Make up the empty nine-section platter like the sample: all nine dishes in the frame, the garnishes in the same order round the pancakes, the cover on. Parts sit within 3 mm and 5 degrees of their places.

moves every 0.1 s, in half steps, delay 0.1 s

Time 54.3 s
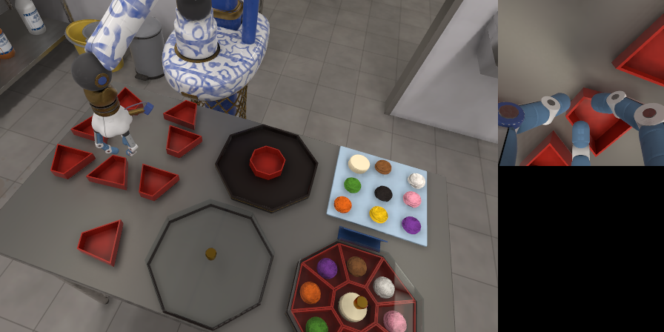C556 R420673375499600501488501401025t500479647i517510647m482510647e467568426

R393500514500516500500
R395502512500514500500
R401506510498512500500
R411510509498510500500
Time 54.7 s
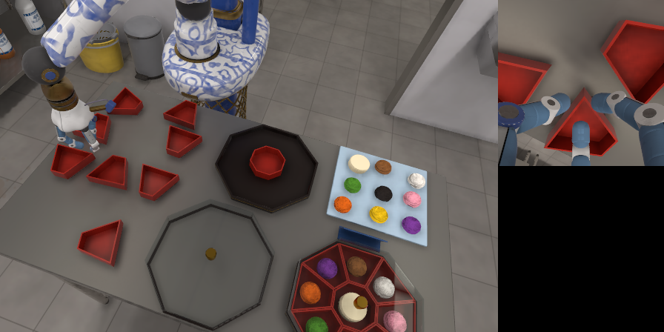C556 R400673377500600501478501402025t500479647i517510647m482510647e457572423

R437514509500508502500
R463518505500504502500
R484512503
hold
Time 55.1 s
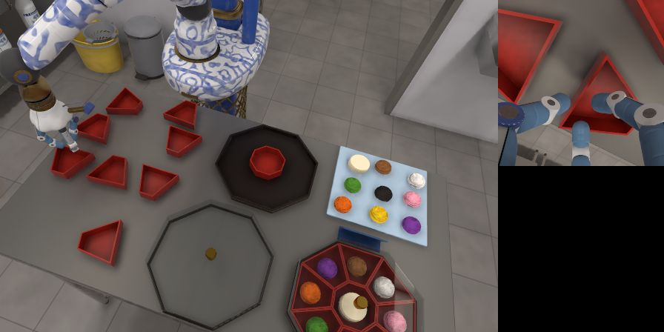C556 R387677378500600501474501404025t500479647i517510647m482510647e447578420

hold
hold
hold
R504508496498502500500
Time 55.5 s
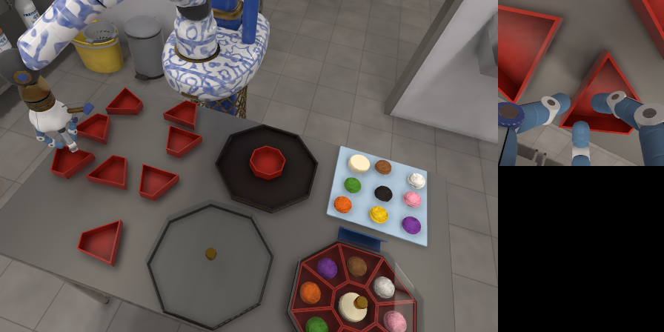C556 R387677378500600500474500403025t500479647i517510647m482510647e447578420

R508518495e507510490
R506524496
R504526500t500503500i498499500m502499500
R502524502t500503499i497498499m503498499
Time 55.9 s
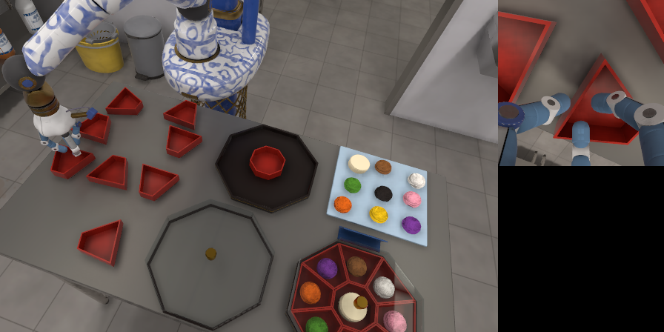C556 R389682377500600500473500404024t500480647i517510647m482510647e448580418

R500522500t500509496i488493494m512493494
Rt500501500i499499500m501499500
R500504500t500506498i492495496m508496496
Rt500497502i504502503m497502503
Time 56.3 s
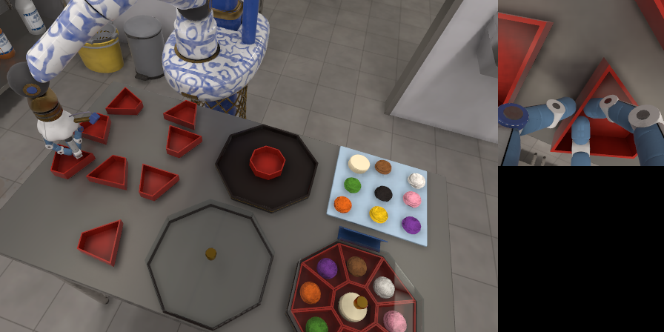C556 R389685377500600500473500404012t500485645i511506644m488506644e447581418

Rt500498501i501501501m499501501
Rt500505498i494497497m506497497
Rt500500501i500500501m499500500
Rt500507497i491495496m509495496
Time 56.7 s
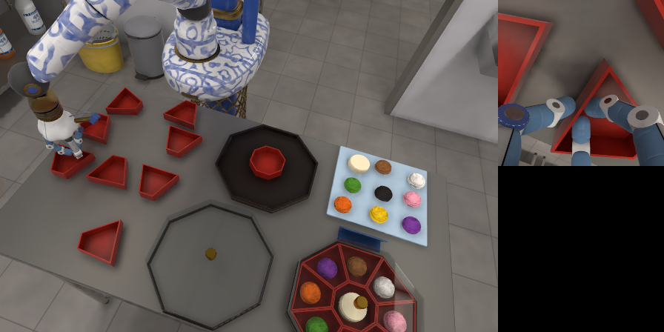C556 R389685378500600500473500404006t500487645i509505644m491505644e447581418

Rt500512493i485491490m515491490
Rt500517490i480488485m520489486
Rm518489487
hold
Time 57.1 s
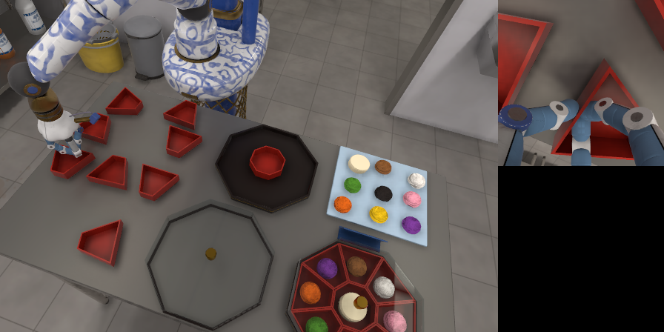C556 R389685378500600500473500404000t500489644i506503643m495503642e447581418

hold
Rt500515491i482490486
R500490500
R500472500
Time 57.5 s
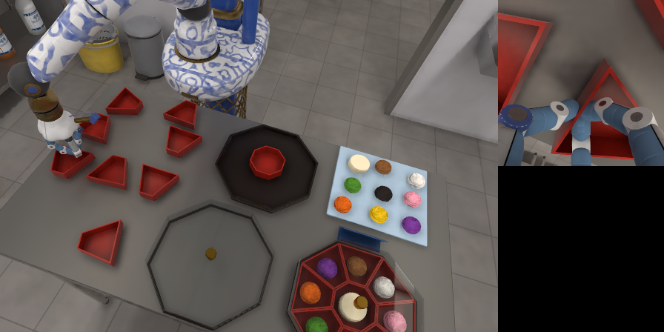C556 R389685378500600500473500404000t500489644i506503643m495503642e447581418

R502456500500498500500
R508444501500494500500
R524444502500488500500
R552454506500480500500
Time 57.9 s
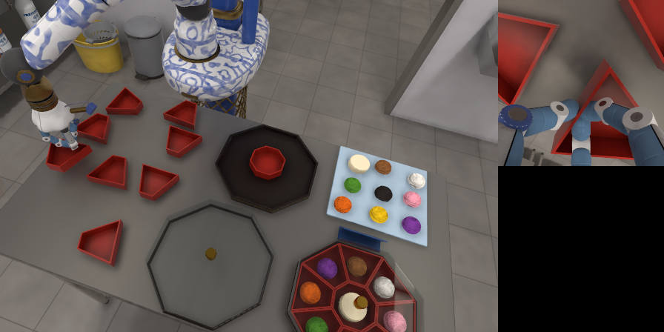C556 R391673378500600499478499403000t500489644i506503643m495503642e450575422

R574470506502472500500
R588484505502468500500
R592494505500466498500e548468528
R590498507500464498500
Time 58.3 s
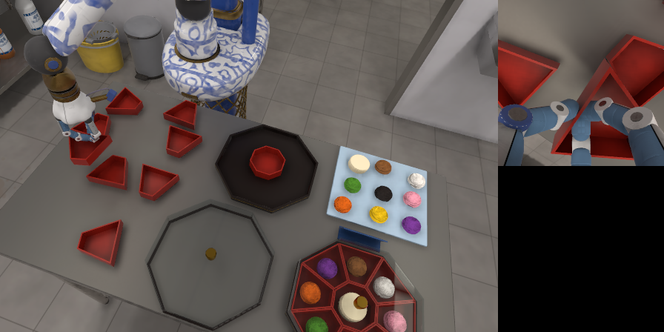C556 R407669379499600499498499400000t500489644i506503643m495503642e457568427

R586500505502464500500
R584500504502464500500
R582500506500466498500
R580498506500466498500
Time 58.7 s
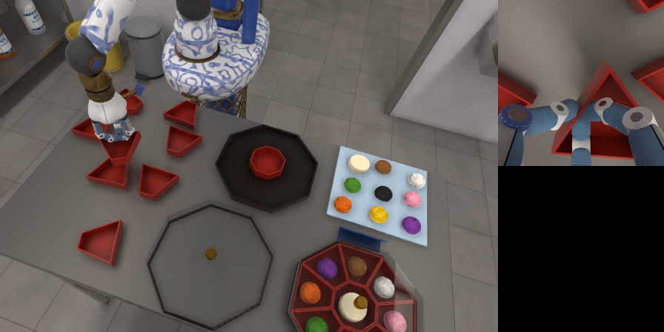C556 R428669380500600499528499404000t500489644i506503643m495503642e467561435

R578498504502464500500
R578500504502464500500
R578500506500466498500
R580500506500466498500
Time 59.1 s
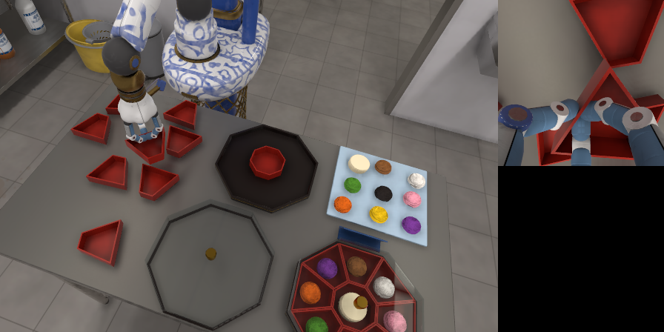C556 R445669382500600500553500415000t500489644i506503643m495503642e472557441

R580500504500464500500e527492518
R580498504500464500500
R584498506500466500500
R586500507502466498500
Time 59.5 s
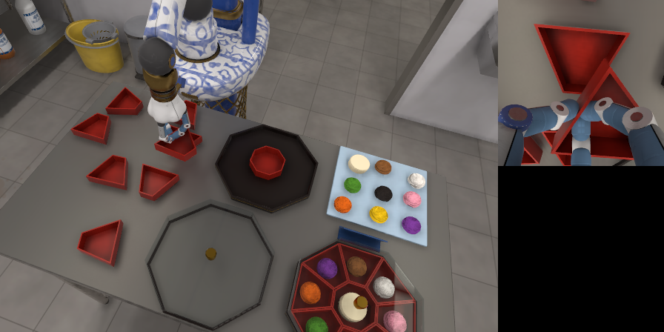C556 R463669383500600500573500432000t500489644i506503643m495503642e477556445

R588500505502464498500
R592502505500464500500
R592504507500468500500
R588508507500472498500
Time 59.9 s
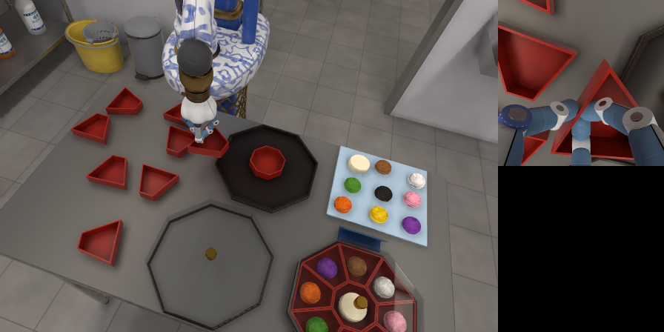C556 R480669384499600500587501451000t500489644i506503643m495503642e481555447

R568512505500476498500
R544516503500484498500
R524514502500492498500
hold
